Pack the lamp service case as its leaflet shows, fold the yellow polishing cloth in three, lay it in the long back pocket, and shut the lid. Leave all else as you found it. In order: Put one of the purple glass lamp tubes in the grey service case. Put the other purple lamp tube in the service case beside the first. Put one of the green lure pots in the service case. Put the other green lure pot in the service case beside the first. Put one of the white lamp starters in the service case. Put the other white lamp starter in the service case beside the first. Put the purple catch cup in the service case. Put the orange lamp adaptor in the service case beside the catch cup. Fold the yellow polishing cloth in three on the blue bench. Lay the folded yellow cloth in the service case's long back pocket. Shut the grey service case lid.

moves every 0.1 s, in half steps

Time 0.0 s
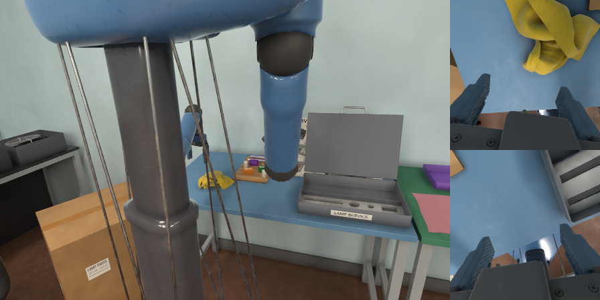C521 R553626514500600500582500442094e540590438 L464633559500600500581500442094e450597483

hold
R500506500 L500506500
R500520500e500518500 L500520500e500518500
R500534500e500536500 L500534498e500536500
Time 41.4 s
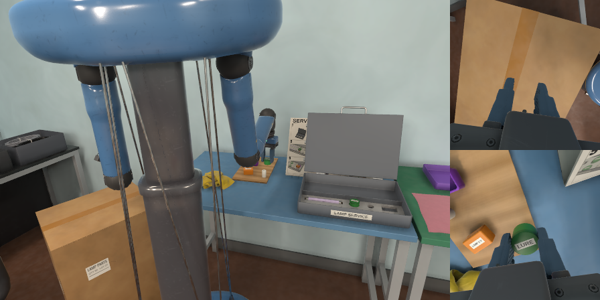C521 R551646572500600501588501453035e519607501 L366644563489595529569528434030e403610474

R551502409497496499500
R552502410497496499500
R553502412499496498500
R558500412499496498500
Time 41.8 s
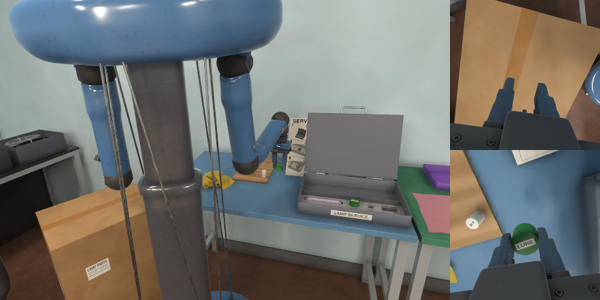C521 R562646552500600501589500455035e517609490 L366644563489595529569528434030e403610474

R560500413499496498500
R562502417498496501500
R566502420498496501500
R567502419499496498500
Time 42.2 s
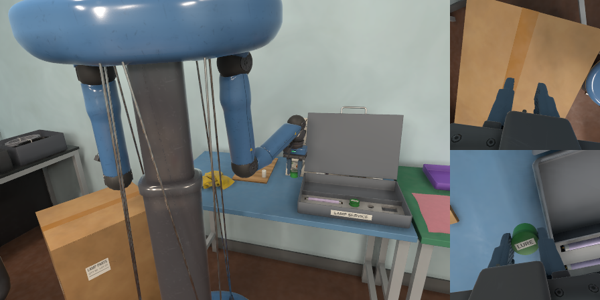C521 R576646534499600501591501458035e516609486 L366644563489595529569528434030e403610474

R567502419499496498500
R566502420499496498500
R567500419499496498500
R567500419497496499500
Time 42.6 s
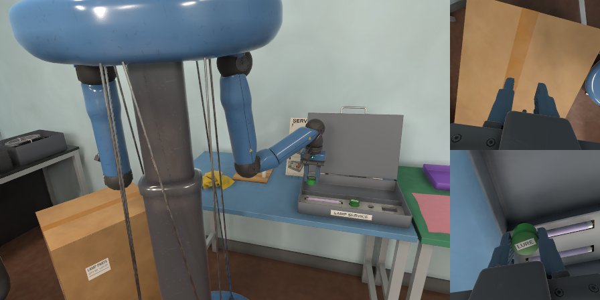C521 R590646516500600501592501461035e519609485 L366644563489595529569528434030e403610474

R568502420497496499500
R568502420499496498500
R567502419499496498500
R567500419
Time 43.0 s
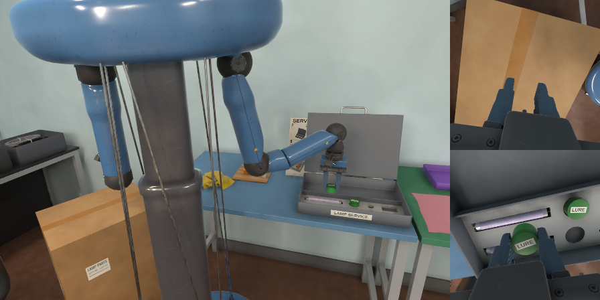C521 R605647498500600501593500464035e528608485 L366644563489595529569528434030e403610474

R567502419498496501500
R564510425
R555520434499496498500
R534532459
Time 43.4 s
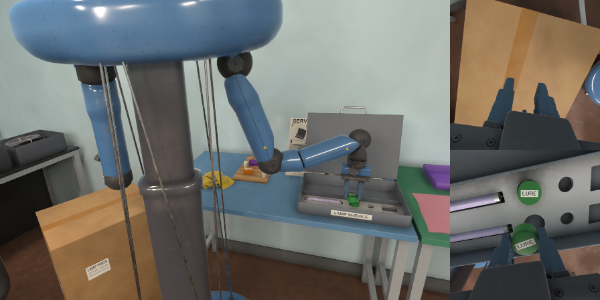C521 R618649481500600500594500466035e540605481 L366644563489595529569528434030e403610474

R514538487
R502526499
hold
hold
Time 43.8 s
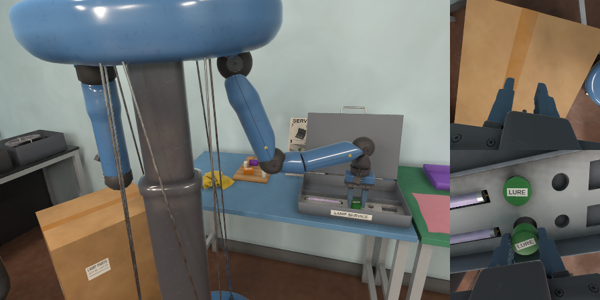C521 R620654480500600500594500467035e540605481 L366644563489595529569528434030e403610474

hold
R502516499
R502532499
R499532498
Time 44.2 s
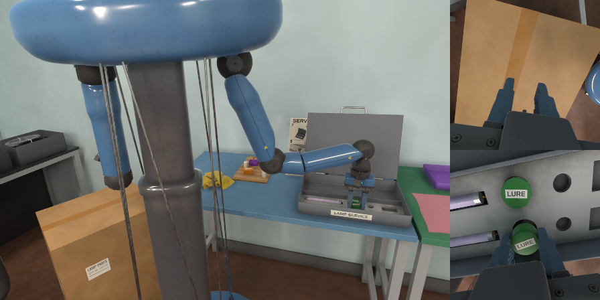C521 R620658480500600500594500466035e540605481 L366644563489595529569528434030e403610474

R499524498
R500514500
hold
hold
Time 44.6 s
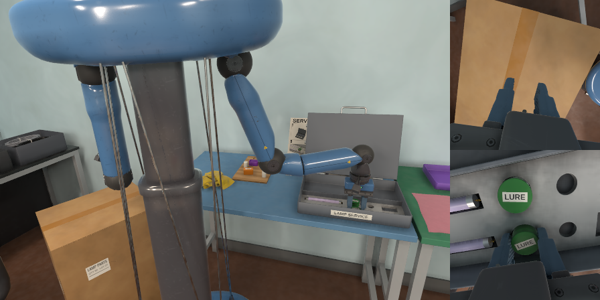C521 R620662480500600500594500466035e540605481 L366644563489595529569528434030e403610474

hold
R500500500500500500510
R500500500500500500508
hold
R500498500
hold
